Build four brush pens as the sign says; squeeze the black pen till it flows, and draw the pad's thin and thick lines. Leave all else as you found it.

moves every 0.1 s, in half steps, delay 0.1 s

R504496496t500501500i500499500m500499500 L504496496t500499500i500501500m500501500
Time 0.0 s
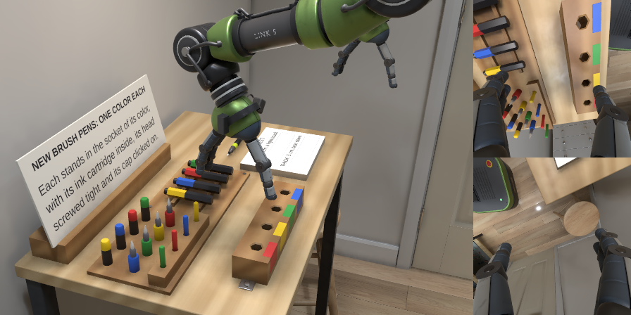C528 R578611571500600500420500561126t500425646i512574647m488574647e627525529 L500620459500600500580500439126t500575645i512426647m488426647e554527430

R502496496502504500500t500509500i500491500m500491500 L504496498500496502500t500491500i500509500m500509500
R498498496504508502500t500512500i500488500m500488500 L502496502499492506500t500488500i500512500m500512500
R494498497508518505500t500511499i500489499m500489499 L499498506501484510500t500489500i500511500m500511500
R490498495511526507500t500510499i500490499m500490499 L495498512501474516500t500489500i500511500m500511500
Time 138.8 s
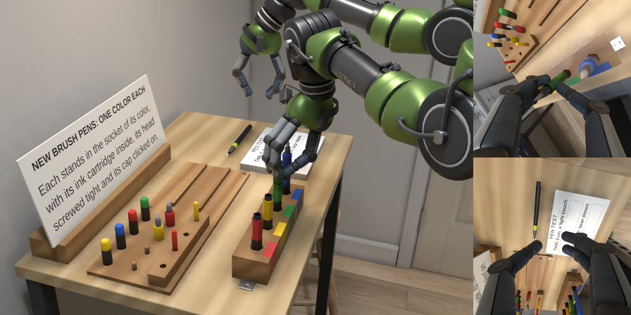C528 R513610540500600499600500493030t500476645i512523647m488523646e598561486 L520615459455587481580549535008t500514645i512489647m488488647e568561385

L499500486500636500500i500507497m500507498
L497500486500640500500t500493498
L497502488500642502500m500507497
L495502490500642502500t500492497i500508497m500507497
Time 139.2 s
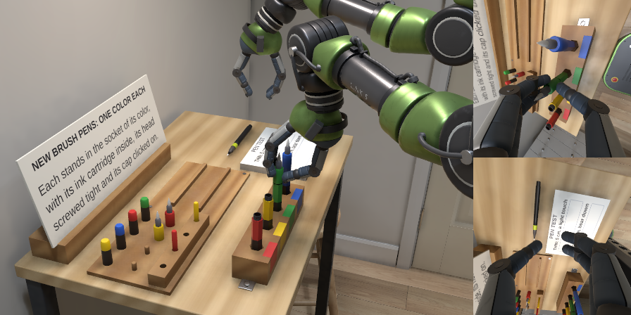C528 R513610540500600499600500493030t500476645i512523647m488523646e598561486 L520615457458587525576549457008t500514645i512489647m488489647e572562375

L493500493498642502500t500492497m500508497
L490500495498642502500t500491497
L490500497500642502500
L490500499500642500500t500492497
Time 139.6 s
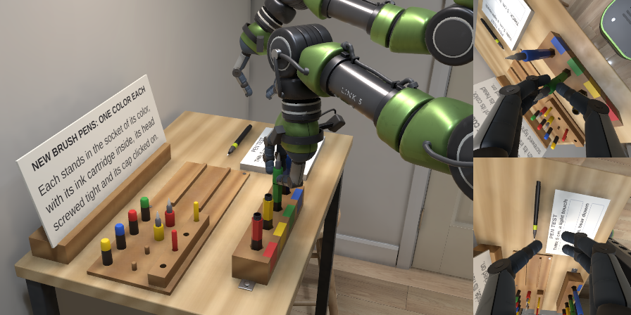C528 R513610540500600499600500493030t500476645i512523647m488523646e598561486 L519615457492587548514549414007t500514644i512489647m488489647e571562376

L492500501500642502500
L492500503500642502500
L493500505500642502500
L495500508500642502500
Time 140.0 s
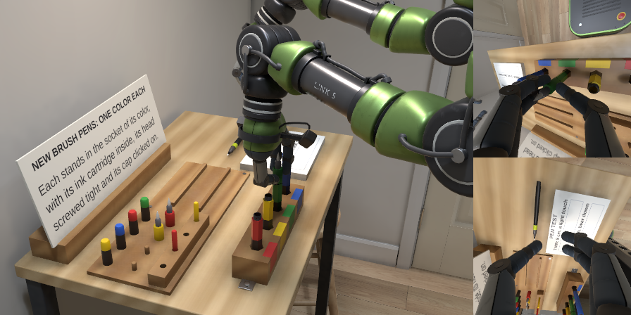C528 R512610540500600500600500493030t500476645i512523647m488523646e598561486 L518615457528587540449549429007t500514644i512489647m488489647e566561381

L497500510500642502500
L501500510500638500500
L503500508500628500500
L503500506500614500500t500494498i500507497m500507497
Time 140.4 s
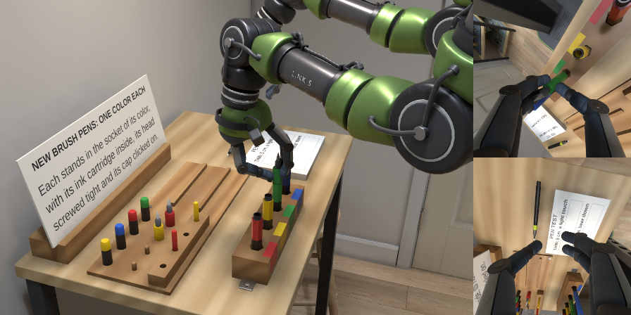C528 R512610540500600499600500493030t500476645i512523647m488523646e598561486 L517615458549587498413549503007t500513644i512489647m488489647e559559392

L504500504502588502500t500498499i500502499m500502499
L504500500502558500500t500501500i500499500m500499500
L502498498502518500500t500502500i500498500m500498500
L500498496500482500500t500503500i500497500m500497500
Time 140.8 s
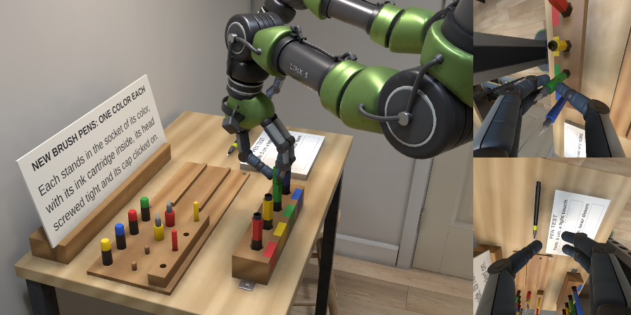C528 R513610540500600499600500493030t500476645i512523647m488523646e598561486 L517615459541588475425548546010t500515644i512487647m488487647e558558394

L499498492500442500500t500504500i500496500m500496500
L499498488500412500500t500507501i500492500m500493500
L499498486500386500500t500505501i500494500
L501500486500372500500t500502501i500497500m500497500
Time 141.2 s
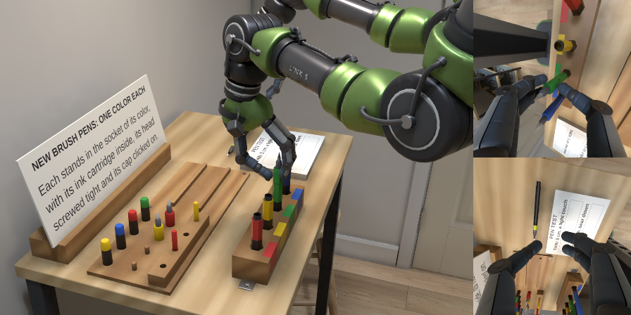C528 R512610540500600499600500493030t500476645i512523647m488523646e598561486 L517615458548588492414548515021t500520645i512482647m488482647e559559391

L503498486500362500500
L507498487500360500500
L509500489500360500500
L509500491500360500500
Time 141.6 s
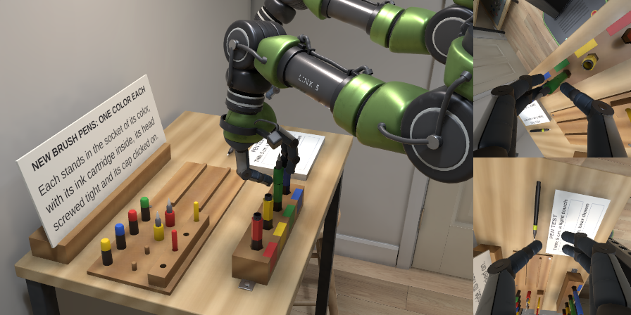C528 R513610540500600499600500493030t500476645i512523647m488523646e598561486 L518615457537587531432549445024t500521646i512480647m488480647e566561382

L511500493500358500500
L512500495500358498500
L512500497500358498500
L512498501500358500500
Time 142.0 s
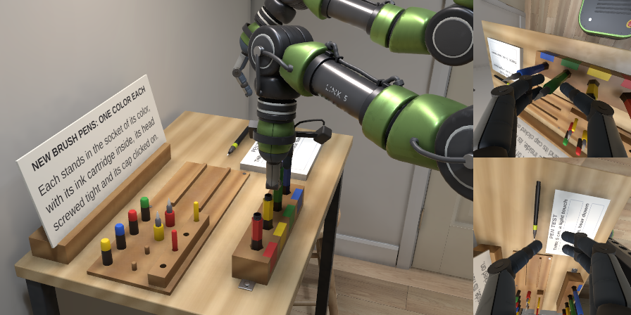C528 R513610540500600499600500493030t500476645i512523647m488523646e598561486 L519615457500587549500549413024t500521646i512480647m488480647e571562375

L510498503500358500500
L510500505500358500500
L507500507500358498500
L505500507502358498500
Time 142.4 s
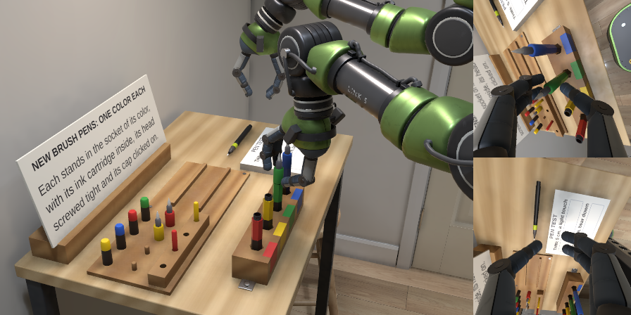C528 R513610540500600500600500493030t500476645i512523647m488523646e598561486 L520615457465587534561549438024t500521646i512480647m488480647e572562375

L503498508502358498500
L503500508500362498500t500496500i500505500m500505500
L501498508500372498500t500495500i500506500m500506500
L499498506500386500500t500495500i500506500m500506500
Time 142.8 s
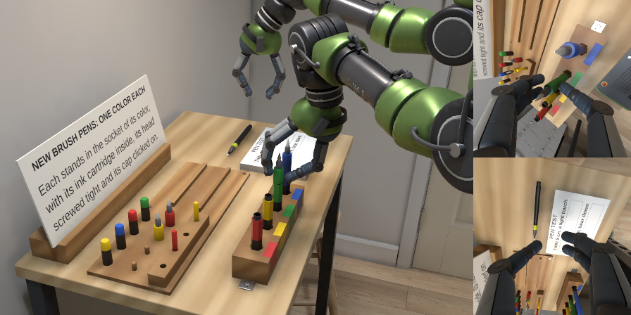C528 R512610540500600500600500493030t500476645i512523647m488523646e598561486 L520615459452587490586549517020t500519646i512482647m488482647e568561384

L500498504502412500500t500495500i500506500m500506500
L500498502502442500500t500495500i500506500m500506500
L502498496500482500500t500500499i500507499m500502499
L503498494500518500500i500507499
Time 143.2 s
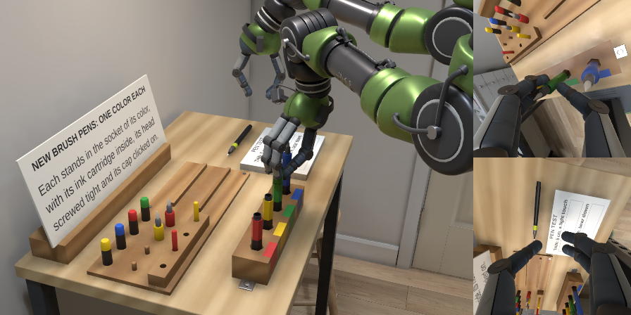C528 R512610540500600499600500493030t500476645i512523647m488523646e598561486 L520615459462587469568548556011t500515646i512487648m488486648e566560388

L505500492500556500500i500508499
L505500490500586500500t500495499i500503499m500504499
L505500486500612500500t500490497i500504497m500507498
L503500484500630500500t500486495i500507496m500509497
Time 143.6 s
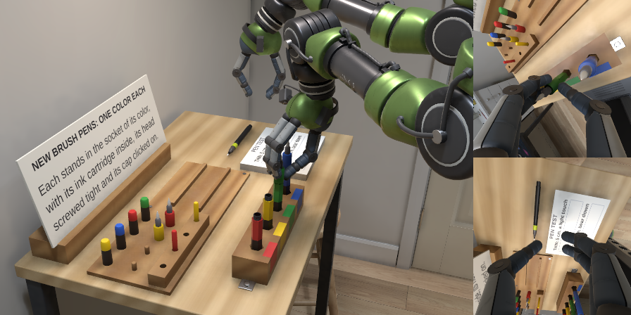C528 R513610540500600499600500493030t500476645i512523647m488523646e598561486 L520615459454587484583549529010t500516645i512490648m488488647e568561383

L499500484500638500500t500490496m500508497
L497500486500640502500t500493498i500507497m500506498
L495500490500642502500
L495500491500642502500m500507498
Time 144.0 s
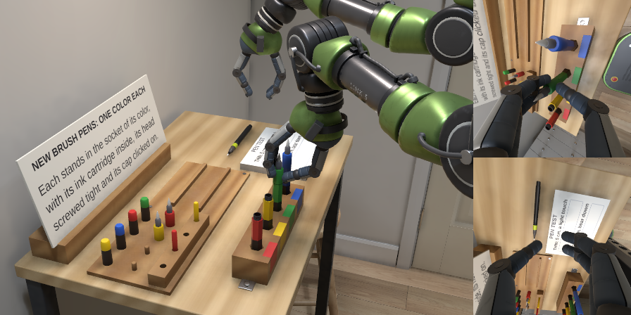C528 R513610540500600499600500493030t500476645i512523647m488523646e598561486 L520615457458587525576549457008t500514645i512490647m488488647e572562375

L493500493500642500500i500508497
L493500493500642500500
L490500497500642502500t500492497i500509496m500508497
L490500499500642502500t500491497i500510496
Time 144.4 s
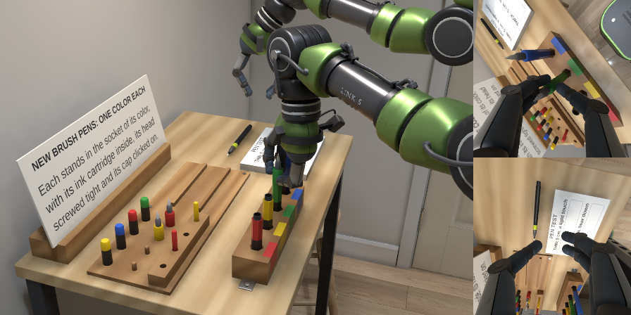C528 R513610540500600499600500493030t500476645i512523647m488523646e598561486 L519615457493587549514549414008t500514645i512490647m488489647e571562376

L492500503500642502500t500490496i500510495m500509496
L492500503500642502500
L495500506500642502500
L495500508500642502500t500491497
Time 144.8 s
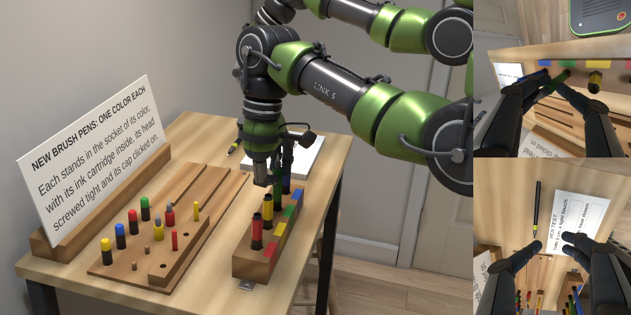C528 R512610540500600500600500493030t500476645i512523647m488523646e598561486 L518616457533587536442549435007t500513644i512490647m488489647e565561383

L499498508500642502500
L501498508500640500500
L503498508500628500500
L503498508500612500500t500493498i500507497m500507498
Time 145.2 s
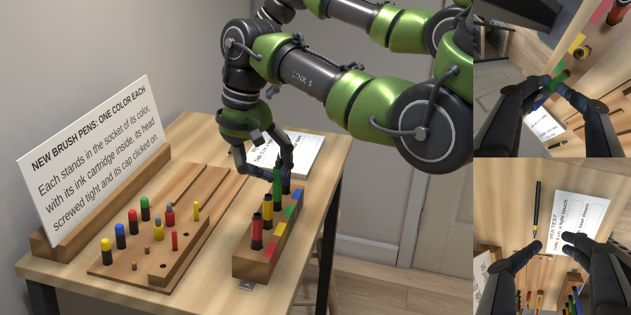C528 R512610540500600499600500493030t500476645i512523647m488523646e598561486 L517616458548587498413549504007t500514645i512490647m488489647e559559392

L504500504502586500500t500498499i500503499m500502499
L504500500502560500500t500501500i500499500m500499500
L502498498500534500500t500502500i500498500m500498500
Lt500503500i500497500m500497500
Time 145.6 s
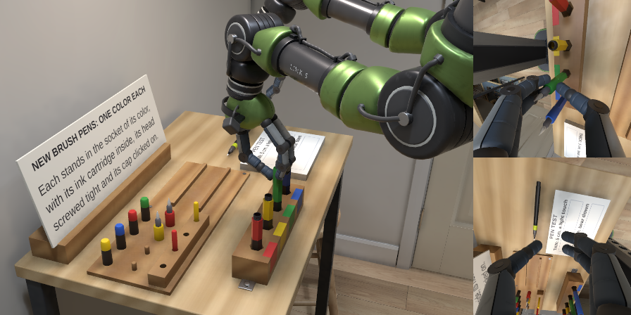C528 R513610540500600499600500493030t500476645i512523647m488523646e598561486 L518616459541588475426548546010t500515645i512488647m488487647e558558394

Lt500504500i500496500m500496500
Lt500507500i500491499m500492499
Lt500505500
Lt500501501i500496500m500496500
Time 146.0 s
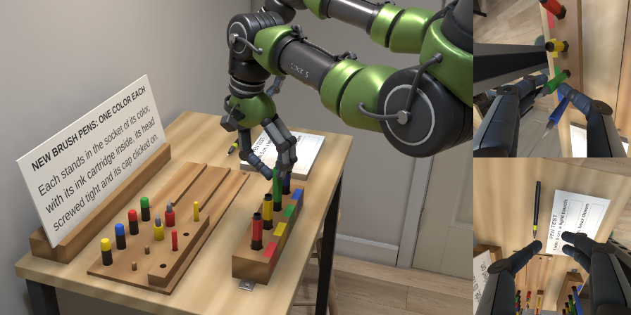C528 R513610540500600499600500493030t500476645i512523647m488523646e598561486 L517616459540587473427549549021t500521645i512482647m488482647e558558395

L502500498502498500500i500499500m500499500
L500498496502486500500
L501496494502468500500
L499496492500442500500
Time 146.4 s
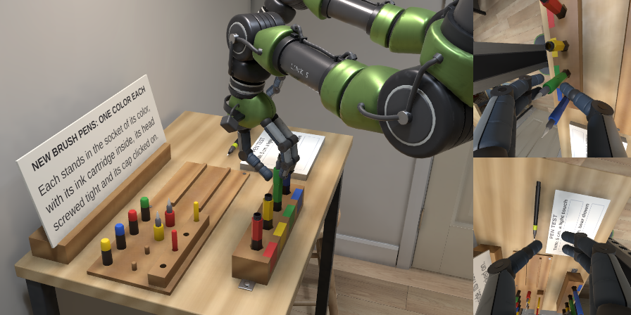C528 R513610540500600499600500493030t500476645i512523647m488523646e598561486 L517615459541588475425548545024t500521646i512479647m488479647e558558394

L499498492500418500500t500501500
L501498488500396498500
L501498486500380498500
L503498486500372500500
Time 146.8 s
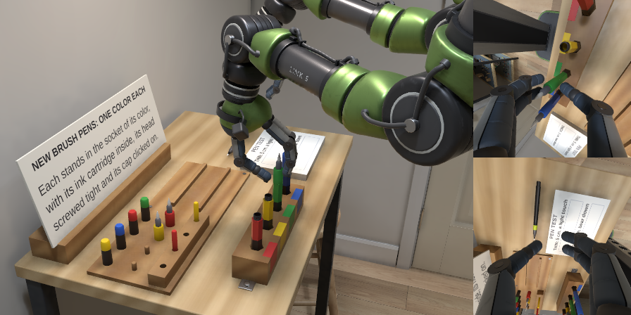C528 R512610540500600499600500493030t500476645i512523647m488523646e598561486 L518615458549587500413549501025t500521646i512480647m488479646e560560389

L505500486500370500500
L507500489500368500500
L509500491500368498500
L511498493500368498500
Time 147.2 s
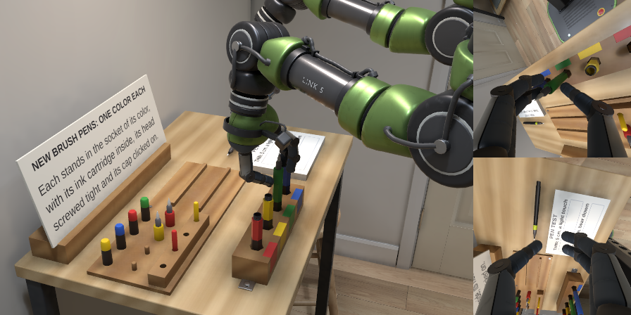C528 R513610540500600499600500493030t500476645i512523647m488523646e598561486 L518615457533587536440549437025t500522646i512480647m488479646e567561381

L510498495500368498500
L510498499498368498500
L512500499498368498500
L512500501500370498500
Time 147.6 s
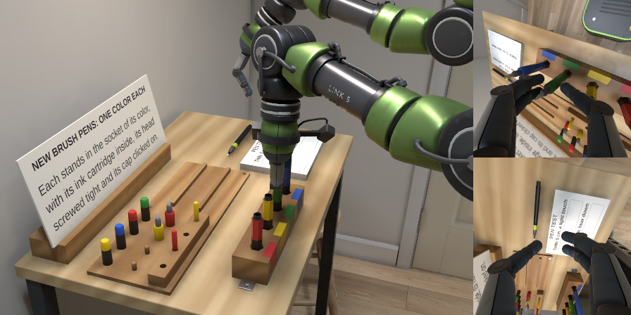C528 R513610540500600499600500493030t500476645i512523647m488523646e598561486 L519615457497587549507549413025t500522646i512480647m488479646e572562375

L510500503500368500500
L508500505500368500500
L508500505498368496500
L505498507495370486500
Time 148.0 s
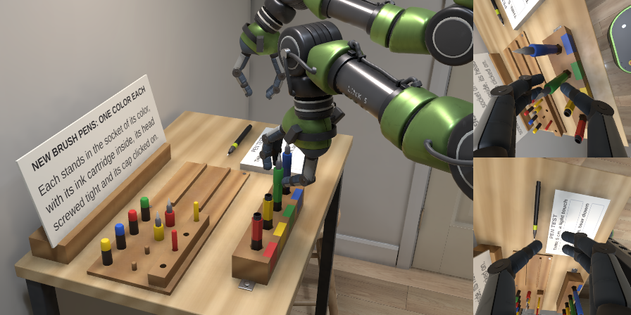C528 R513610540500600500600500493030t500476645i512523647m488523646e598561486 L520615457462587531568549446025t500522646i512480647m488479646e572562376

L501496508494374473500
L497496508498378460500
L494496503504380452500
L492494499515380449500
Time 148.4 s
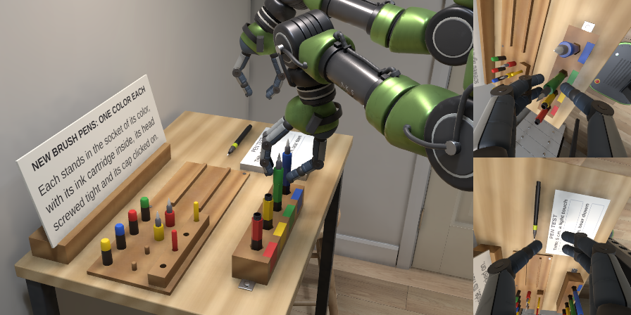C528 R513610540500600499600500493030t500476645i512523647m488523646e598561486 L520615459467594498594533512025t500522646i512480647m488479646e566561385

L492496497525380450500
L495496493534380457500
L497496494537380465500
L499498492532378479500
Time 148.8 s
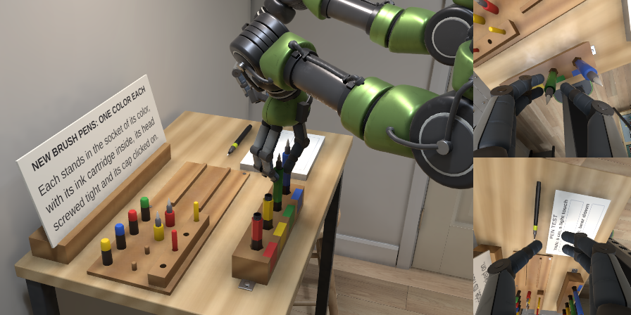C528 R512610540500600499600500493030t500476645i512523647m488523646e598561486 L519615459499600501563500577025t500522646i512480647m488479646e568562379

L501498494521376490500t500495500i500505500m500504500
L502500496510382499500t500494500m500505500
L502500498504396502500t500494500i500505500m500505500
L500500500504420504500t500494500i500506500m500505500
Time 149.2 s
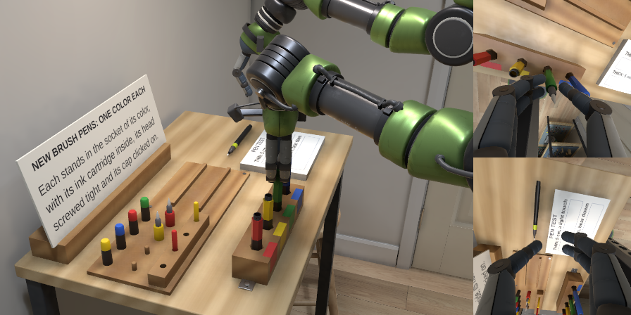C528 R513610540500600499600500493030t500476645i512523647m488523646e598561486 L519615458500599513492487599017t500517646i512483647m488483647e578562368

L500500500502444502500t500494500i500505500m500505500
L502500500502470502500t500494500i500506500m500505500
Lt500499500i500501500m500502500
L502500498500496500500t500492496i500507497m500506498
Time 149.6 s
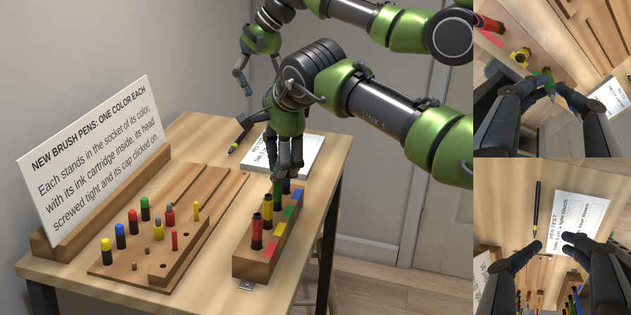C528 R512610540500600499600500493030t500476645i512523647m488523646e598561486 L518615459495599513461486591008t500513647i512487648m488487647e579561365

Lt500484491i500513494m500511495
Lt500478488i500517492m500516493
hold
L502498498500504502500t500481490m500515493
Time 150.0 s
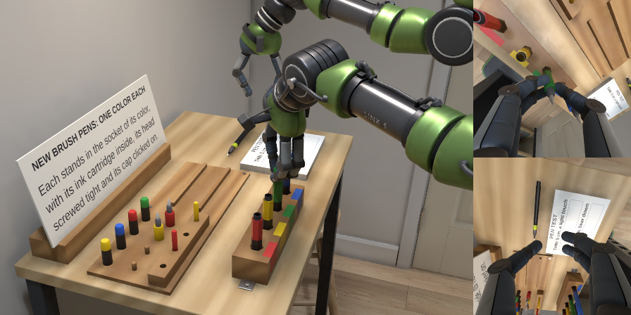C528 R513610540500600499600500493030t500476645i512523647m488523646e598561486 L519615458495599513460486591005t500510645i512488647m488488646e579561365

L502498500500516502500
L502498500500532502500
L502498500500540500500
L500498498500544500500
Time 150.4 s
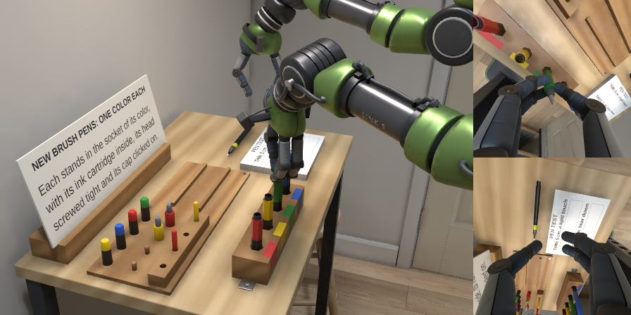C528 R513610540500600500600500493030t500476645i512523647m488523646e598561486 L519615458496599513472487595005t500510645i512488647m488488646e578562366

L500498498502544500500
L502498498502544500500
L502498500502544500500
L502498500502544500500t500484492i500515493m500513494
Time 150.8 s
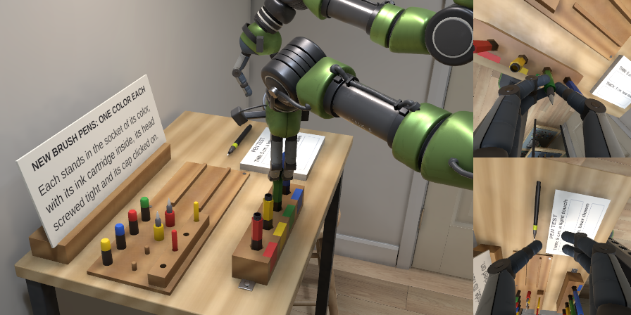C528 R512610540500600499600500493030t500476645i512523647m488523646e598561486 L519615458499599514499486599005t500510645i512488647m488488646e577562369

L502498500500544500500
L502498500500544500500
L500498498500544498500
L500500498500544498500
